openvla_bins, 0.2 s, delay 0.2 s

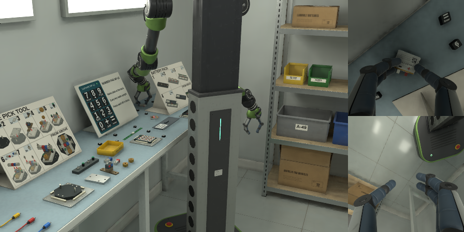R 481 91 2365, 0 95 31, -98 7 -20, 43, tips 0 -30 145, 12 29 147, -12 29 147. L -214 -90 2629, -10 90 42, 91 -9 41, 33, tips 0 26 144, 12 -18 144, -12 -30 146. Base. Camera 1632, 0 -95 -31

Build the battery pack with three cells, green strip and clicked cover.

128 128 128 128 128 128 87 128 128 128 128 128 128 128 128 128 128 128 128 128 128 128 37 128 124 128 128 132 128 128 132 128 128 128 128
